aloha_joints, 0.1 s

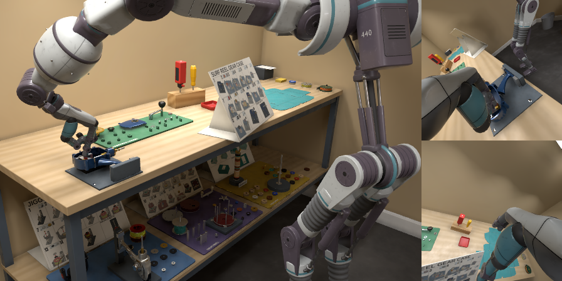R joints 119 21 -62 112 70 -114 81, 597 68 567, 0 0 -100, 100 0 0, 119, tips 21 -14 152, 30 130 154, 6 130 155. L joints 40 101 -71 69 -21 72 44, 284 831 76, 0 0 -100, -25 97 0, 0, tips 30 -54 100, 26 -59 154, 8 -54 93. Torso joints 499. Base. Camera -923 989 584, 83 -42 -37, -44 -90 3
[0.697, 1.771, -1.242, 1.211, -0.359, 1.265, 0.771, 0.00, 0.030, -0.054, 0.100, 0.026, -0.059, 0.154, 0.008, -0.054, 0.093, 2.079, 0.361, -1.088, 1.956, 1.219, -1.992, 1.407, 1.00, 0.021, -0.014, 0.152, 0.030, 0.130, 0.154, 0.006, 0.130, 0.155, 0.499, 0.000, 0.000, 0.000]

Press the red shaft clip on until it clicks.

[0.694, 1.757, -1.246, 1.199, -0.356, 1.257, 0.764, 0.00, 0.030, -0.055, 0.099, 0.026, -0.059, 0.153, 0.008, -0.054, 0.093, 2.079, 0.358, -1.089, 1.954, 1.218, -1.992, 1.407, 1.00, 0.021, -0.014, 0.152, 0.030, 0.130, 0.154, 0.006, 0.130, 0.155, 0.499, 0.000, 0.000, 0.000]
